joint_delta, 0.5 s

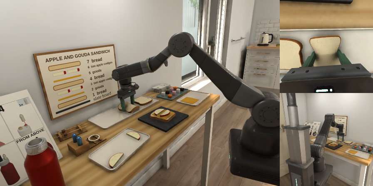R joints -2 59 46 0 76 15, 736 -46 867, -2 0 -100, 23 97 0, 71. Torso joints 390. Base. Camera 247 775 1294, 42 -85 -34, -91 -42 -7

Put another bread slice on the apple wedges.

R500494494500512500499 B500500500
